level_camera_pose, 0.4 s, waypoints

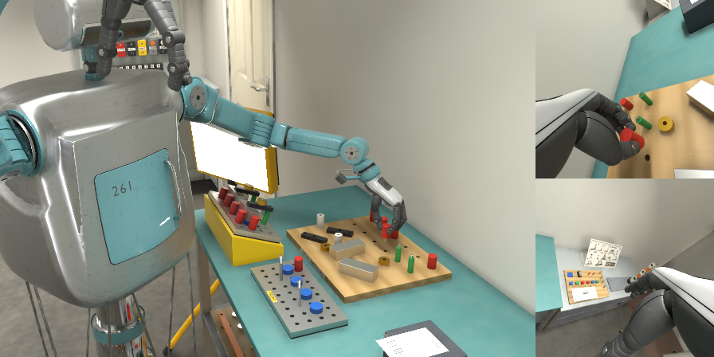R -142 106 597, 0 100 0, 84 0 -54, 96, tips 15 -12 123, 21 106 124, 4 106 125. L 308 663 1308, 1 100 1, -85 0 53, 14, tips 15 -33 124, 25 -61 125, 7 -63 125. Base. Camera 767, -1 37 93, 100 2 0
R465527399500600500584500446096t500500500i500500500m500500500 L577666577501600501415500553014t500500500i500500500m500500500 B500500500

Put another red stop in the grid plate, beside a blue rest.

L544666558500600500441500581000t503475490i497512495m499511495
